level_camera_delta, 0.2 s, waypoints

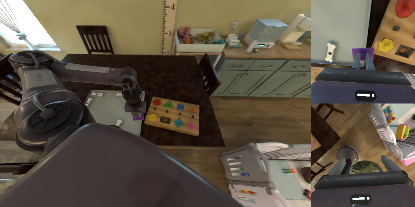R 550 367 5, 0 100 0, 82 0 -57, 110. L -110 568 306, 0 100 0, 100 0 -3, 15. Base. Head 35 55. Camera 668, 0 82 57, 100 0 0

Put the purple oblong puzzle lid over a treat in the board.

R500500500500500500500 L552501501501513499496 B500500500 E499500
